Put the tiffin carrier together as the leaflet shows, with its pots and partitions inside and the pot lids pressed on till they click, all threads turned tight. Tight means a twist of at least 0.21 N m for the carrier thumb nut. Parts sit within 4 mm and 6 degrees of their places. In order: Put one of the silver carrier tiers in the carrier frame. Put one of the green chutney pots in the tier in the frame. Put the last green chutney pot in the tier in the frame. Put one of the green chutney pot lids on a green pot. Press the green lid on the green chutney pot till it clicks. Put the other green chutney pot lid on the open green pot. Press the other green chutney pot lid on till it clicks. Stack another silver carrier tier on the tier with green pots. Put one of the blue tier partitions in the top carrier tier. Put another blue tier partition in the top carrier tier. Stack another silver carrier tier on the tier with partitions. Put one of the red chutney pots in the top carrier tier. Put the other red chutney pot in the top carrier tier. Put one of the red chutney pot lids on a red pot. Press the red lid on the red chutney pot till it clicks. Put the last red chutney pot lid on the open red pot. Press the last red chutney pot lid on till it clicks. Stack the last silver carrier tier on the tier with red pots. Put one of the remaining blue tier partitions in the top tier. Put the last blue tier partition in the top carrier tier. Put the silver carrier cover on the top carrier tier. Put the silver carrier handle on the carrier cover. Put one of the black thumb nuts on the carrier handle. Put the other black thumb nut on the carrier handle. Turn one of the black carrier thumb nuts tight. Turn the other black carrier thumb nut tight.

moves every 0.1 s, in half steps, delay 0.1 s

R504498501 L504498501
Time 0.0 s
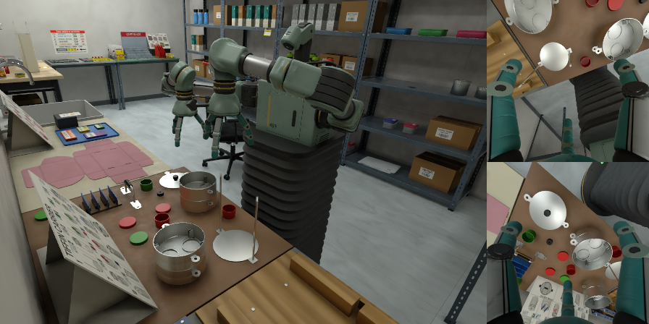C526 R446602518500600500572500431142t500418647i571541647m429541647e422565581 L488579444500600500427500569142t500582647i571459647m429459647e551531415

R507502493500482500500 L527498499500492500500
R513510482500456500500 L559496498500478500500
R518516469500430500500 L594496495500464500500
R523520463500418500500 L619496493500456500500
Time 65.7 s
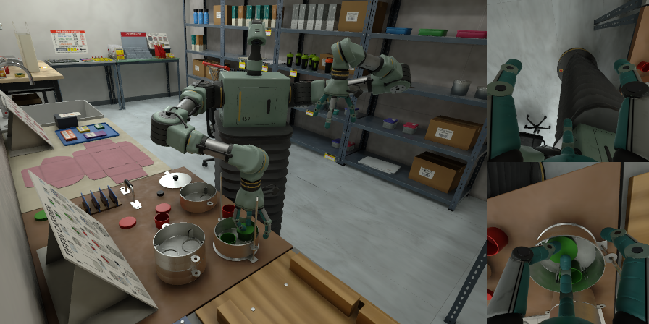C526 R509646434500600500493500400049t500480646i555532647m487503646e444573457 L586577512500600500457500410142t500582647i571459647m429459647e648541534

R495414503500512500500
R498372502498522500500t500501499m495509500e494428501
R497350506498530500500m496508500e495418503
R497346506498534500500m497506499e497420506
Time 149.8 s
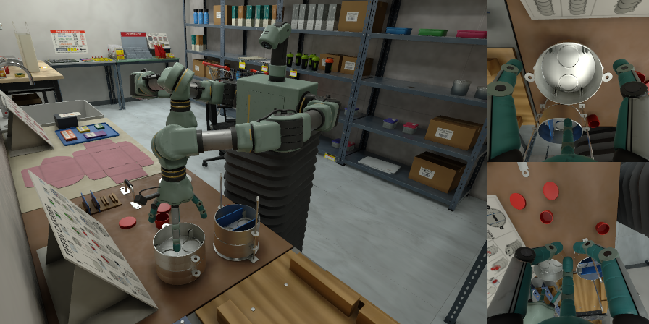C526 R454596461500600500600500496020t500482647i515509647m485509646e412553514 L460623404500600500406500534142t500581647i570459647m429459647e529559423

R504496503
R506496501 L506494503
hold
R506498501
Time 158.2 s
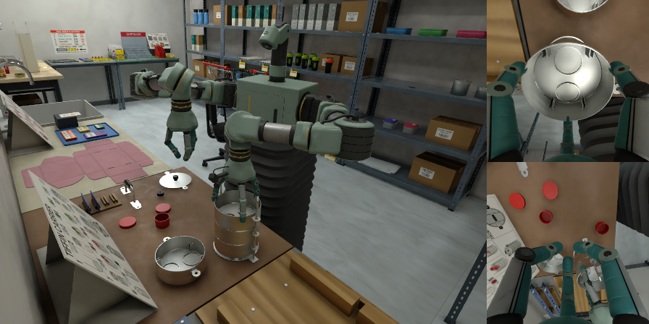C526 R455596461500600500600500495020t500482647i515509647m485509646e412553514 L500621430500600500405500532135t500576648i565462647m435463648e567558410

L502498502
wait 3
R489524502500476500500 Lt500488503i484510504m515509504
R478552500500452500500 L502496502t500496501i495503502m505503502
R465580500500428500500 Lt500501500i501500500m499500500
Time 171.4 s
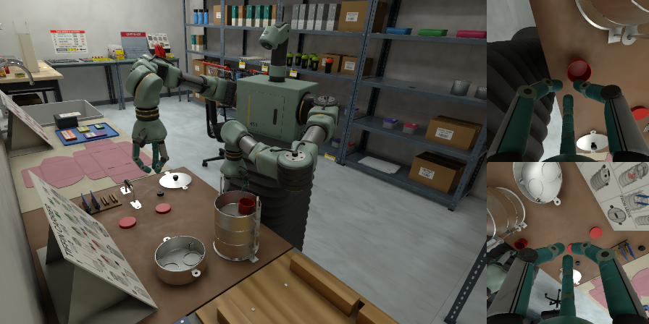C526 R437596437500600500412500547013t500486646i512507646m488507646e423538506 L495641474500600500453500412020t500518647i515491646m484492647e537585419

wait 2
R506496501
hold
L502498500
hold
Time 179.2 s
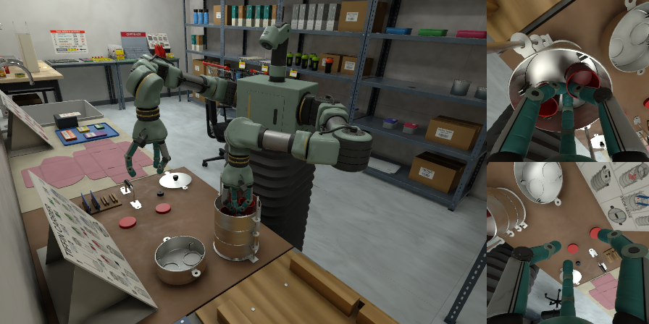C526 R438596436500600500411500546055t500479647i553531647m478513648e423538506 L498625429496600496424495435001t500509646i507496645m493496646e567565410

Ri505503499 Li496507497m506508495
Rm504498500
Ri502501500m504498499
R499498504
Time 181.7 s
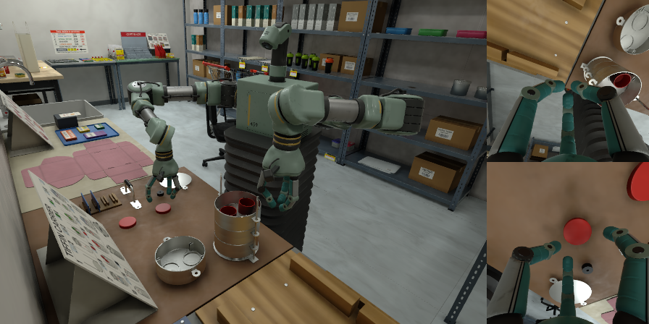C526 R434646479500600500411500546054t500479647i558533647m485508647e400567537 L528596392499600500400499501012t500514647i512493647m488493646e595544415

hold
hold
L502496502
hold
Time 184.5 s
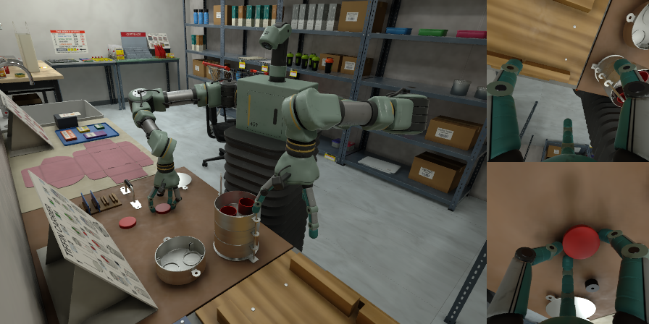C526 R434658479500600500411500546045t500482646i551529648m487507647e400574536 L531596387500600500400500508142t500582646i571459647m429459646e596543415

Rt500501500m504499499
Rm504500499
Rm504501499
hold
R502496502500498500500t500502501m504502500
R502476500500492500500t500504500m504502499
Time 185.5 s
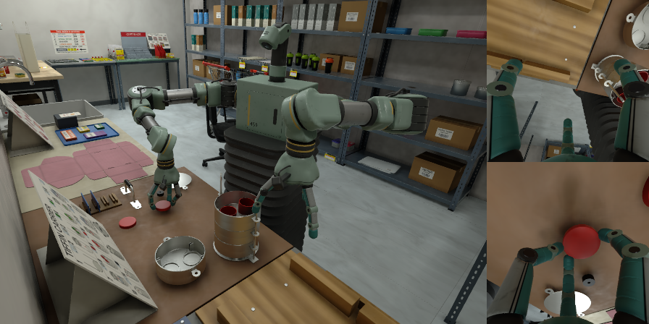C526 R435650477500600500406500535043t500484647i552529648m489508647e401567533 L531596387500600500400500508142t500582646i571459647m429459646e596543415

R559384433500432500500
R564388426500432500500
R567392423500432500500t500498500m501497500
R567394423500432500500t500497500m501496500
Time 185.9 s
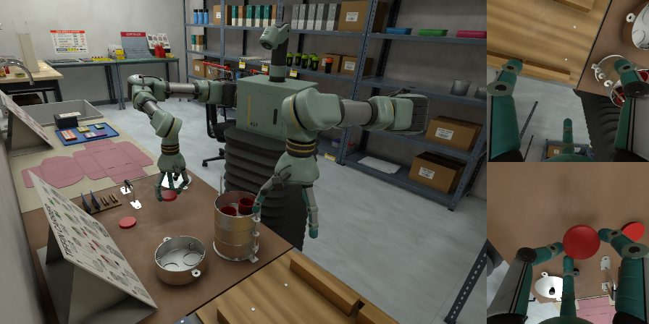C526 R445632466500600500400500498044t500484647i551529648m488508646e407554522 L531596387500600500400500508142t500582646i571459647m429459646e596543415

R567394423500430500500t500496500m501496500
R567394423500430500500t500498499m502498500
R569394423500430500500t500501499i495497500m503501500
R573396424500432500500t500504499m504504500
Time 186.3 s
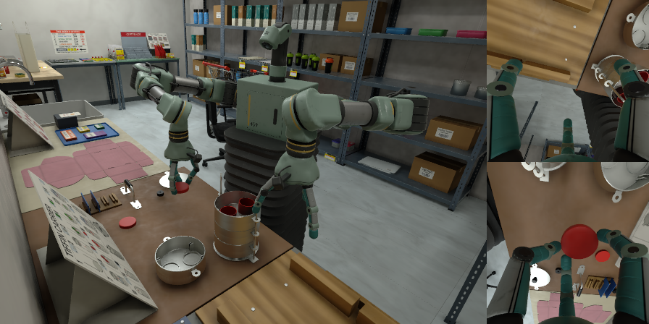C526 R455615453500600500408500460045t500479646i550528648m487504647e418542510 L531597387500600500400500508142t500582646i571459647m429459646e596543415

R578400427500432500500
R591408435500430500500
R605420446500430500500t500502501m501501499
R620446463498430500500t500504500m500502499
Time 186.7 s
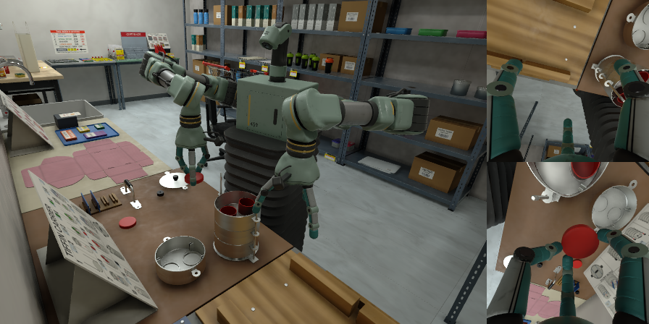C526 R468599441500600500430500428044t500482646i550528647m488507647e433532499 L531597387500600500400500508142t500582646i571459647m429459646e596543415

R630474479498430500500m499502499
R621522491498430500500m501502499
R604564498500432500500m502500499
R569598502500436500500t500502499m504498499
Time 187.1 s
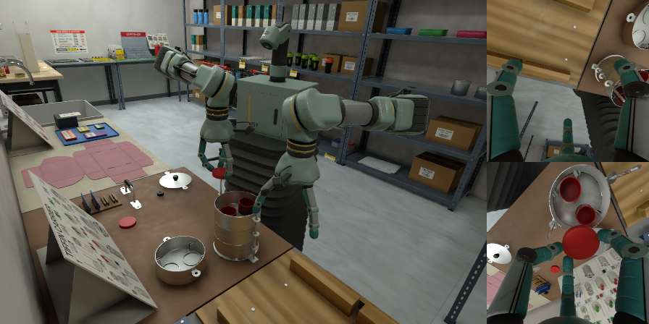C526 R489596436499600500463500407044t500484647i550529647m487508647e446532491 L532596387500600500400500508142t500582646i571459647m429459646e596543415

R540604503500442498500
R516578503500460498500
hold
hold
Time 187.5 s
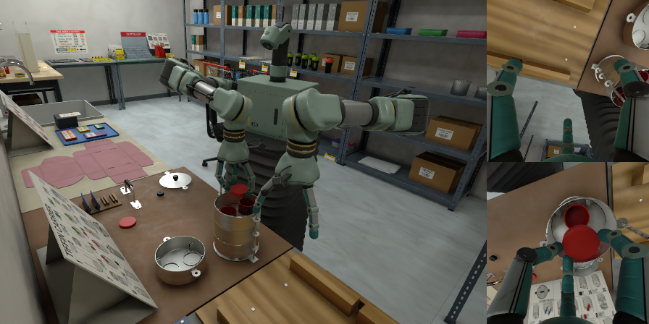C526 R496611436500600500493500400043t500484647i551529647m488507647e448540486 L531597387500600500400500508142t500582646i571459647m429459646e596543415

L501496504
hold
hold
R511500508506500491500
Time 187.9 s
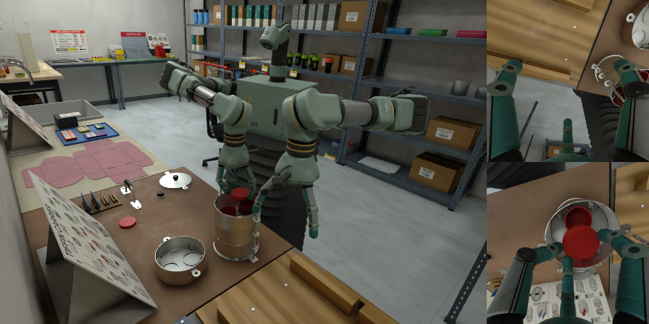C526 R496612436500600500494500400043t500483647i551529647m488507647e448540486 L532596387500600500400500508142t500582646i571459647m429459646e596543415

R520504514513500482500
R525512517516502477500
R523518516516502478500
R514526511
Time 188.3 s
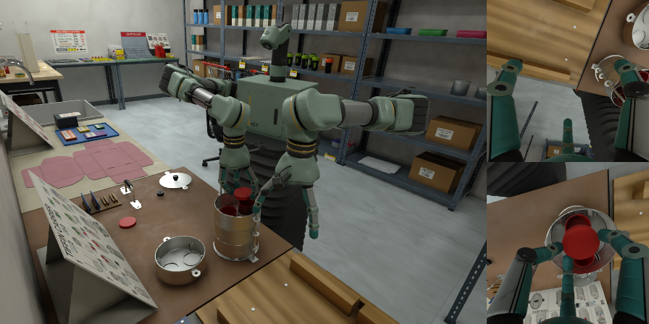C526 R499613438509599507494507400043t500483647i551529647m488507647e447545485 L531597387500600500400500508142t500582646i571459647m429459646e596543415

R509530508505500493500
R503532505
R501530504
R501520506
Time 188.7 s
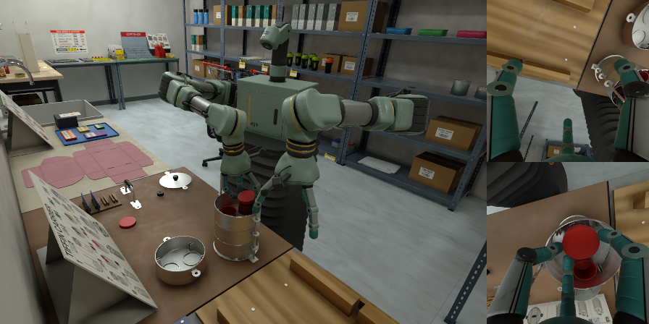C526 R501619438513599510494511401043t500483647i551529647m488507647e446549484 L531597387500600500400500508142t500582646i571459647m429459646e596543415

R503512509498500502500
R503506509493500505500
R503504509488500508500
R503504507486500510500
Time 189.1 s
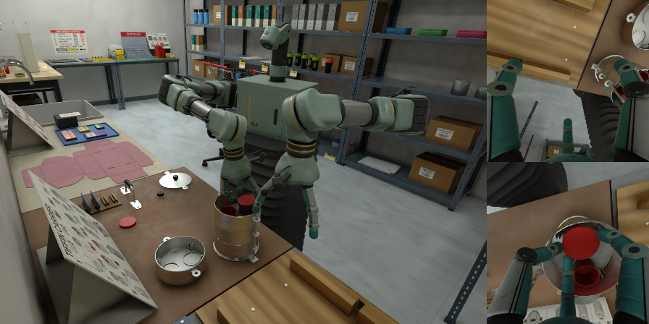C526 R501621439512599509494509401043t500483647i551529647m488507647e446550484 L531597387500600500400500508142t500582646i571459647m429459646e596543415

R501504504486500510500
hold
hold
hold
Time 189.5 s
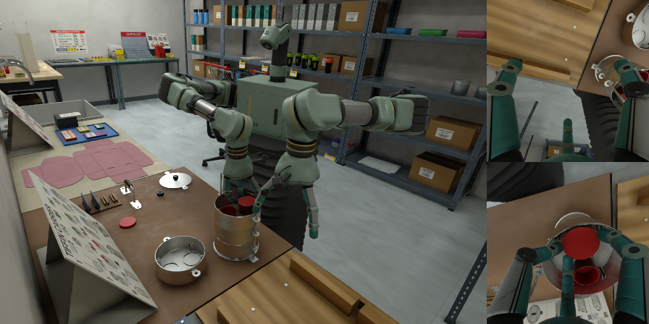C526 R501622439507600502494502400043t500483647i551529647m488507647e446549484 L531596387500600500400500508142t500582646i571459647m429459646e596543415

hold
hold
Rt500496499i504502500m497502500
Ri505503500
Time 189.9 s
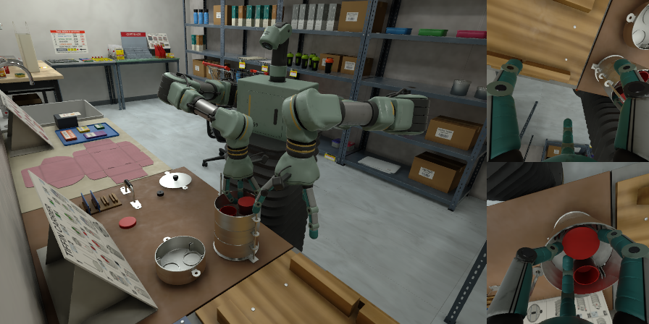C526 R501622439507600502494502400044t500483647i551529647m487507647e446549484 L531597387500600500400500508142t500582646i571459647m429459646e596543415

Ri506504499
Rt500495500i504502500m497502500
Rt500494501i504502499
Rt500492502
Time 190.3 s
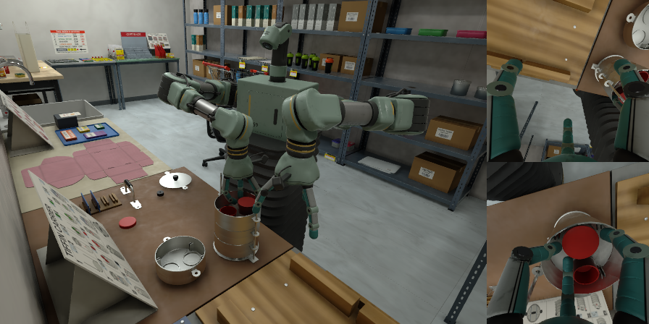C526 R501622439507600502494502400051t500480645i554531648m484509647e446549484 L531597387500600500400500508142t500582646i571459647m429459646e596543415

Rt500491503i503500499
Rt500493503
Ri501499500
Rt500497502i499499500
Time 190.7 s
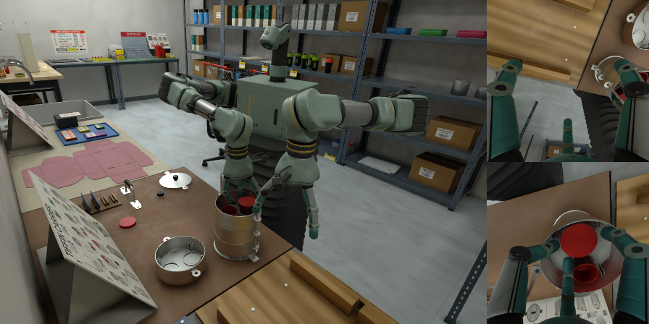C526 R501622439507600502494502400055t500477647i555530647m483510647e446548484 L531597387500600500400500508142t500582646i571459647m429459646e596543415

hold
Rt500502499i498500500
Rt500503499
Rt500504498
R499484504
R499458504t500500501e502484502
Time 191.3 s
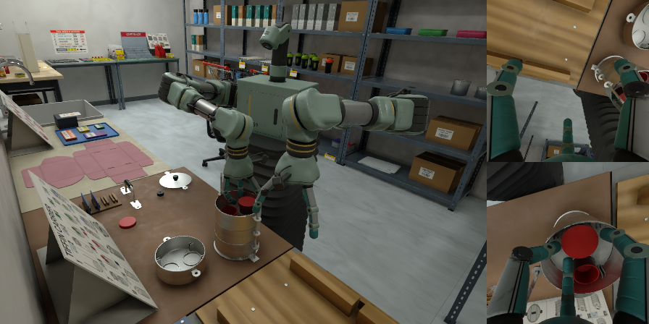C526 R501622439507600502494502400051t500481645i554531647m483510647e446549484 L531596387500600500400500508142t500582646i571459647m429459646e596543415

R502440502t500498501i501500500m499500500
R504438501500500502500i501501500
R518456493499500506500
R540476481498500510500
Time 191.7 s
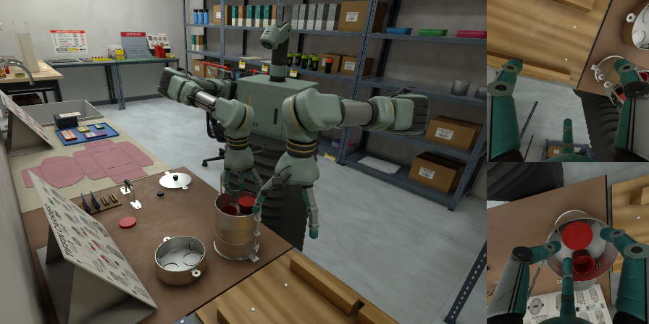C526 R502613439506600502494502400053t500479646i554531647m482510647e447543485 L531596387500600500400500508142t500582646i571459647m429459646e596543415

R551496477496500511500m499501500
R544512479496500509500
R524526490497500508500
R509536497
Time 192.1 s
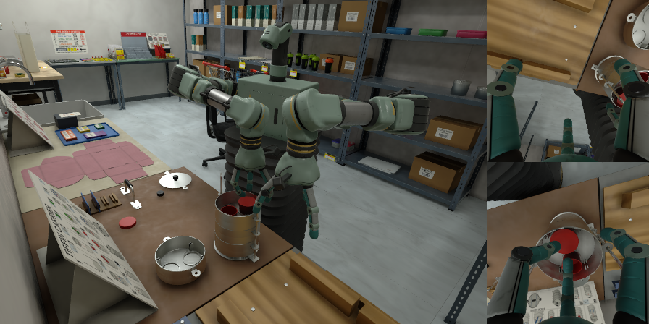C526 R509614435500600500494500400054t500479646i555531647m482511647e457543481 L532597387500600500400500508142t500582646i571459647m429459646e596543415

R500544502
R499546504
R499540504
hold
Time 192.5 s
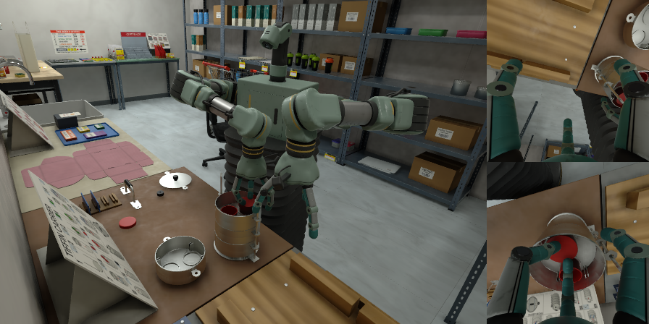C526 R509620434500600500494500400054t500479646i555531647m482511646e457546480 L531596387500600500400500508142t500582646i571459647m429459646e596543415

Rt500500501m501499501
Rt500500502m501498502
Rt500499503m501497502
Rt500499503m502496502
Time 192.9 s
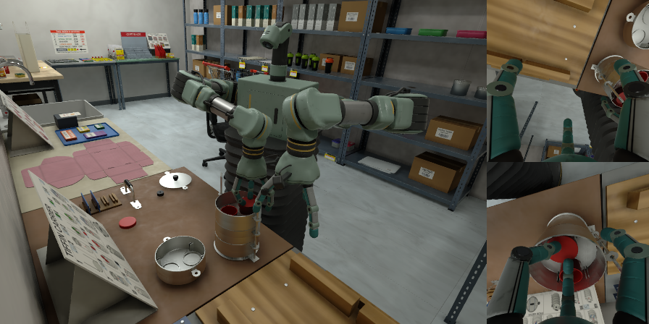C526 R509620435499600500494500400054t500479647i555531647m482511647e458546480 L532596387500600500400500508142t500582646i571459647m429459646e596543415

R502518502t500499503m501495502
R502494502
R495464503500504498500
R473436503500526498500
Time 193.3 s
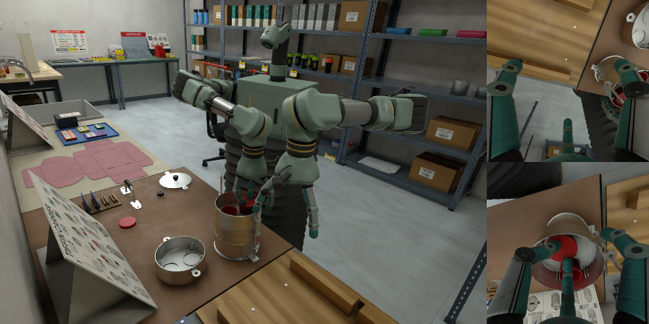C526 R509619434499600500494500400053t500479649i555531647m482508649e458545480 L531597387500600500400500508142t500582646i571459647m429459646e596543415

R445416502498554498500t500500497m499503498
R410432504498578500500t500501497m499504498
R384460504498588500500
R368488499500592500500
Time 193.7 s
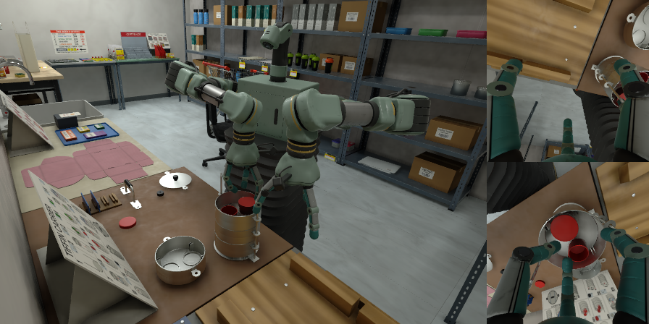C526 R498608434500600500459500409054t500479647i555531647m482510647e450539486 L532596387500600500400500508142t500582646i571459647m429459646e596543415

R363504496500592500500
R363512496500592500500e429526534
R365514496500592500500
R364514498500592500500
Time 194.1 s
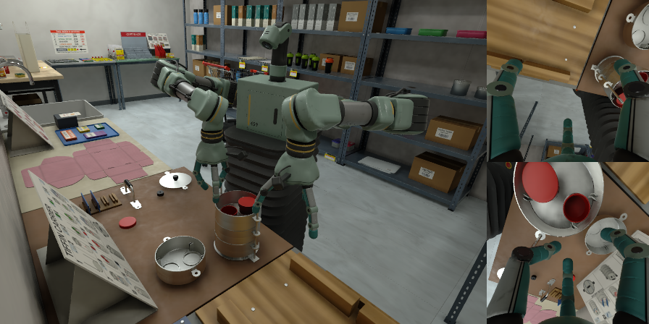C526 R475610433500600500419500441054t500479647i555531647m481511647e437541492 L531597387500600500400500508142t500582646i571459647m429459646e596543415

R364514500500592500500
R364516502500592500500
R365522506500592500500
R368530513500592500500
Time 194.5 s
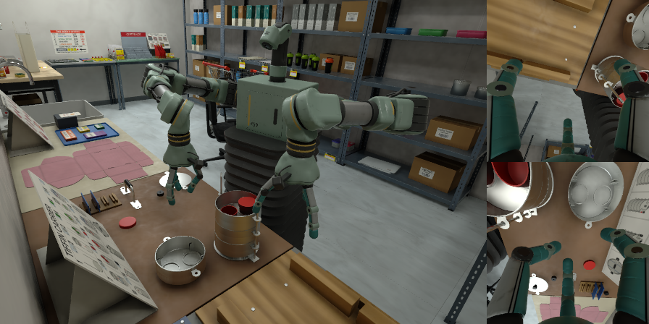C526 R453613433501600500401501489054t500479647i555531647m481511647e427545498 L531596387500600500400500508142t500582646i571459647m429459646e596543415

R372538522500592502500
R378548533500592502500
R386558545500592502500
R395568554500594500500
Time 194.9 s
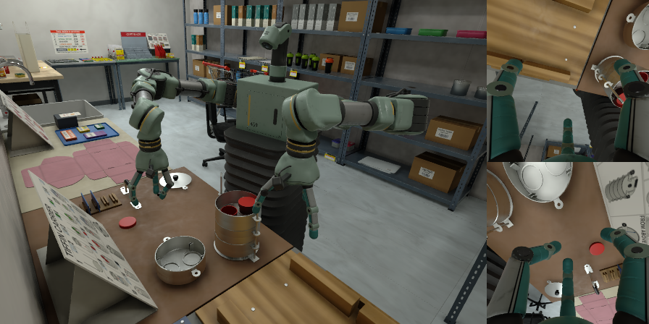C526 R433620436500600500409500540054t500479646i555531647m481511647e419551506 L531597387500600500400500508142t500582646i571459647m429459646e597543415

R404574560500594500500
R409582563500592500500
R418586562500592500500
R429592554500588500500
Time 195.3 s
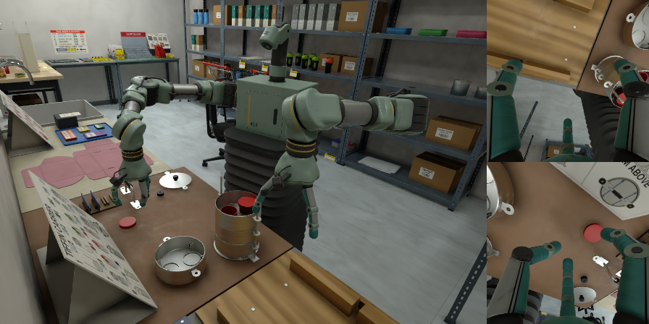C526 R417633446500600500441500581054t500479647i555531647m481511647e410560515 L531596387500600500400500508142t500582646i571459647m429459646e597543415

R446588543500580500500
R466564529500556502500
R483534515
hold
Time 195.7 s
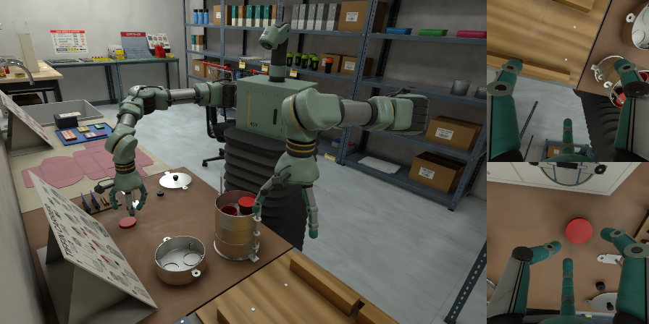C526 R410645451500600500474500597054t500479646i555531647m481511647e407568520 L531596387500600500400500508142t500582646i571459647m429459646e597543415

hold
hold
Ri504502500m504498500
hold
Rm503498500
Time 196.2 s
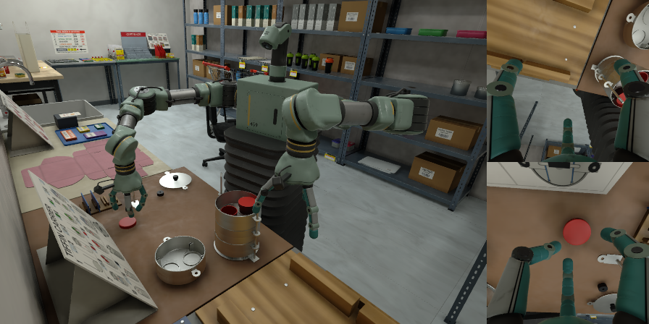C526 R410646451500600500475500597054t500479646i556532647m483510647e407568520 L531596387500600500400500508142t500582646i571459647m429459646e597543415

hold
hold
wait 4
R504526503
R504552503
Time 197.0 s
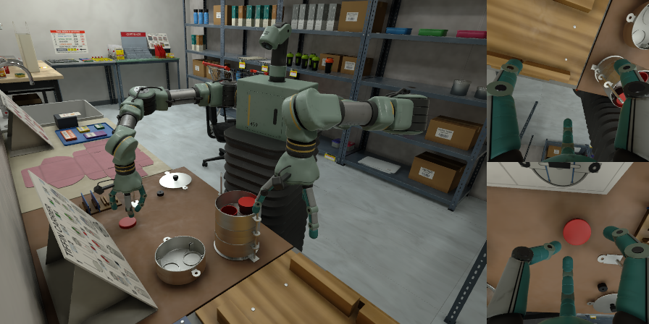C526 R410646451500600500475500597054t500479646i558533647m485509647e407568520 L531596387500600500400500508142t500582646i571459647m429459646e597543415

R504570503
R502564502
R502542502
hold
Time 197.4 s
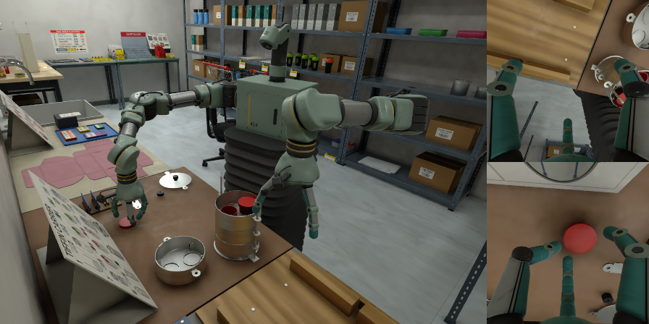C526 R410656451500600500475500597054t500479646i558533647m485509647e408575519 L531597387500600500400500508142t500582646i571459647m429459646e597543415

hold
hold
Rt500503500i495497501m503498500
Ri493496501
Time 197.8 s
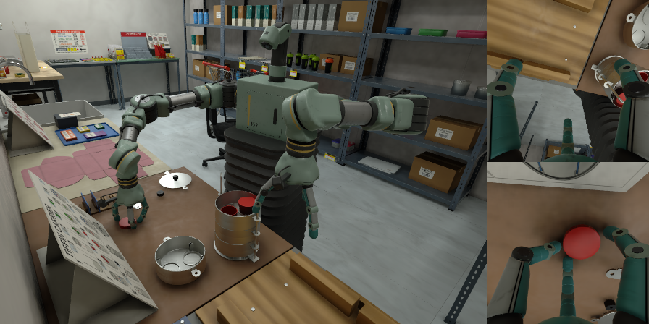C526 R411658451500600500475500597054t500479646i558533647m485508647e408576519 L531596387500600500400500508142t500582646i571459647m429459646e597543415

Rt500503500i493496501
Ri493496501m503499500
Ri493496501m502499500
Ri493497501m501500500
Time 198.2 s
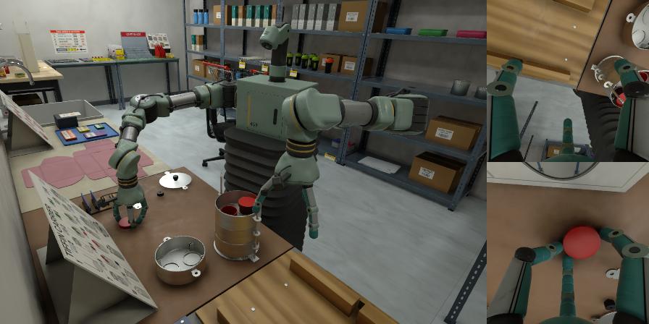C526 R410658451499600500475500597044t500483647i552530648m488506647e408575519 L531596387500600500400500508142t500582646i571459647m429459646e597543415

hold
Ri494497500m501501499
hold
Rt500501500
Rm502501499
